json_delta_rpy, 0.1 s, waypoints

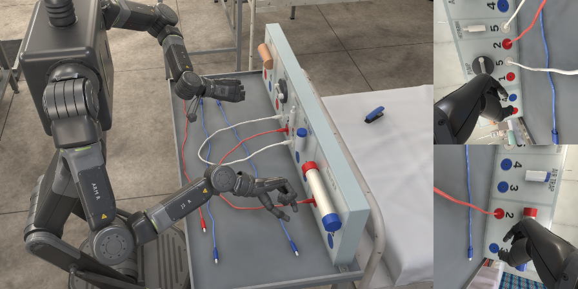R 509 -322 102, 54 -61 -58, 78 63 6, 11, tips 15 29 124, 15 65 125, 6 44 74, -10 40 66, -22 39 60. L 456 205 103, 42 70 -58, -88 48 -6, 10, tips 15 -29 124, 15 -65 125, 7 -43 74, -10 -40 66, -21 -39 59. Base. Camera 221 -1033 1064, 9 72 -69, 99 -14 -1

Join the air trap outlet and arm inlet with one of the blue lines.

{"right": {"position": {"x": -6.9, "y": -20.0, "z": -8.7}, "rotation": {"roll": 0.2, "pitch": 0.4, "yaw": -18.0}, "thumb": {"thumb_x": 0.0, "thumb_y": -0.4, "thumb_z": 0.0}, "index": {"index_x": -0.1, "index_y": -0.1, "index_z": -0.1}, "middle": {"middle_x": -0.2, "middle_y": 0.3, "middle_z": -0.6}, "ring": {"ring_x": 0.0, "ring_y": 0.0, "ring_z": -1.3}, "little": {"little_x": 0.6, "little_y": 0.1, "little_z": -0.6}}, "left": {"position": {"x": -27.8, "y": 47.1, "z": -8.8}, "rotation": {"roll": -0.2, "pitch": 0.5, "yaw": 21.8}, "thumb": {"thumb_x": 0.1, "thumb_y": 0.3, "thumb_z": 0.0}, "index": {"index_x": 0.1, "index_y": 0.1, "index_z": 0.1}, "middle": {"middle_x": -0.1, "middle_y": -0.1, "middle_z": 0.2}, "ring": {"ring_x": -0.2, "ring_y": 0.6, "ring_z": -0.1}, "little": {"little_x": 0.7, "little_y": -0.2, "little_z": -0.6}}, "base": {"forward": 0.8, "left": 0.0, "turn_left": 0.0}}
